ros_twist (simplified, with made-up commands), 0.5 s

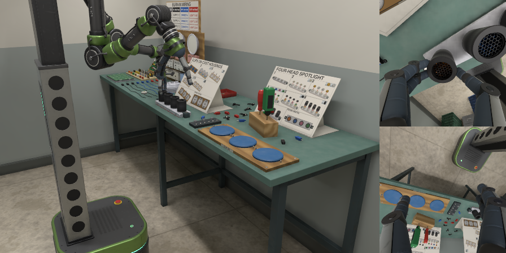R 279 -478 1129, 4 13 -99, -46 88 10, 126, tips 0 -75 146, 12 74 147, -12 74 147. L 530 255 886, 2 3 -100, -57 -82 -3, 46, tips 0 31 144, 12 -33 146, -12 -31 146. Base. Camera -250 -1620 1380, 43 83 -34, 88 -47 -2

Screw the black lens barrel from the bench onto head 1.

right_twist: {linear: {x: 0.000, y: 0.000, z: 0.000}, angular: {x: 0.00, y: 0.00, z: 0.00}}
right_gripper: {position: 0.126}
right_thumb: {thumb_x: 0.000, thumb_y: 0.000, thumb_z: 0.000}
right_index: {index_x: 0.000, index_y: 0.000, index_z: 0.000}
right_middle: {middle_x: 0.000, middle_y: 0.000, middle_z: 0.000}
left_twist: {linear: {x: -0.002, y: 0.001, z: 0.000}, angular: {x: 0.00, y: 0.00, z: -0.03}}
left_gripper: {position: 0.050}
left_thumb: {thumb_x: 0.000, thumb_y: 0.044, thumb_z: 0.012}
left_index: {index_x: 0.000, index_y: -0.044, index_z: 0.010}
left_middle: {middle_x: 0.000, middle_y: -0.039, middle_z: 0.008}
cmd_vel: {linear: {x: 0.000, y: 0.000}, angular: {z: 0.000}}
